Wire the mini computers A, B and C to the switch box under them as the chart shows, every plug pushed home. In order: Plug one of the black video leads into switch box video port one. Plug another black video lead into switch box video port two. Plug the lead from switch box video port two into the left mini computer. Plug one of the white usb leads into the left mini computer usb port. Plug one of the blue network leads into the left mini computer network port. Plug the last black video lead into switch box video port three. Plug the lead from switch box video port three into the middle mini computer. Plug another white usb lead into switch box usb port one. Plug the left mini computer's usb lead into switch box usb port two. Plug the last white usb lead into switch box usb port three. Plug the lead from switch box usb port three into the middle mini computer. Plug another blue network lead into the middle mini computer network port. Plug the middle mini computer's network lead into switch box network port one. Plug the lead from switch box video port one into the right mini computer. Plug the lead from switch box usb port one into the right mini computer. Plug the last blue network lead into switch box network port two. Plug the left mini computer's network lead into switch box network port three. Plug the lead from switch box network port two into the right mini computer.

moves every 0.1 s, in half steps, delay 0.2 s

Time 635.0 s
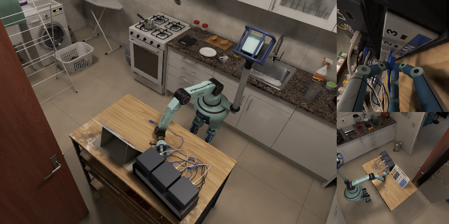C547 R516888488511506401518598508007t500483646i507505646m497507642e548811578

R491500492
R492500494
R493498495
R496500495
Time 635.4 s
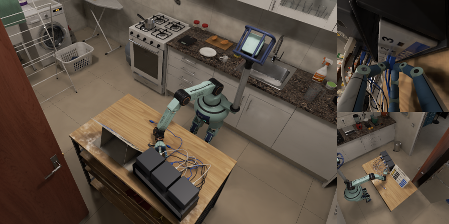C547 R514889485511508401519598510007t500483646i507505646m497507642e548813578

R496500495
Rt500520489i478486483m513487489
Rt500522488i476484481m515486487
Rt500524485i474483477m518484484
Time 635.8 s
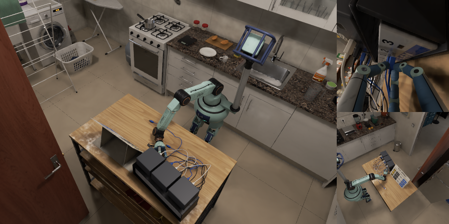C547 R513888485511508401519598510007t500483646i507506646m497507642e548813578

Rt500524486
R493500492
R488500489
R487500488
R488500486
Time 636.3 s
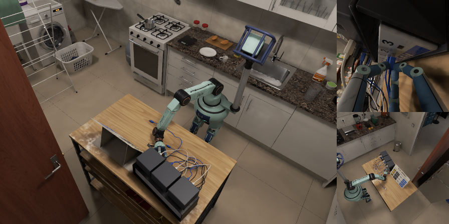C547 R513888485511508401519598510006t500484646i507506645m497507642e548814578

R487500482
R486502480
R490502485
R490502488502502499500
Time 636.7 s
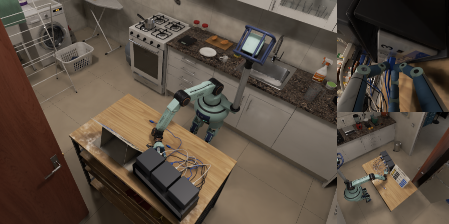C547 R511888483511508401519598510006t500484646i506506645m497508642e548816577

hold
hold
R492502491t500513494i486491490m510491493
R495500494t500501500i499500500m501500500
R495500497t500498500i502501500m498501500
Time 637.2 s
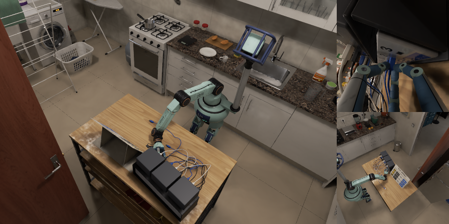C547 R511888483511508401519598510006t500484646i506506645m496508642e548816577

R497500500t500496500i503501500m497501500
R501500502t500490500i512506500m489504502
R503500503t500483500i517508501m480507503
R502500506t500489500i515507501m481506503
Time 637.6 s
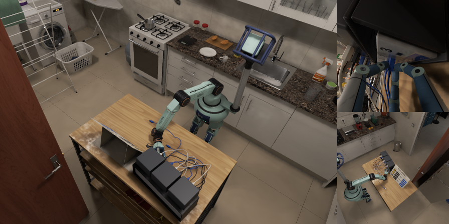C547 R510888483510508401519598510011t500481647i508507646m494510643e548815577

R503498510t500497500m489503502
R502496524i504502500
R503492537501500502500m498500501
R500490540505498509500i501500500
